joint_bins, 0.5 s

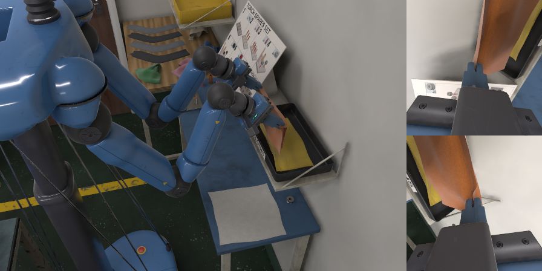R joints -4 26 132 -6 -106 -87, 603 -202 482, 79 -5 -61, 61 -3 80, 2. L joints -30 33 118 -21 -101 -77, 615 -5 483, 79 -6 -61, -61 4 -79, 3. Torso joints 802. Base. Camera 183 -937 1196, 18 71 -68, 96 -28 -4

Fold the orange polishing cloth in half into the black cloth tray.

131 132 122 130 129 129 7 129 133 120 130 128 128 4 128 128 128 128
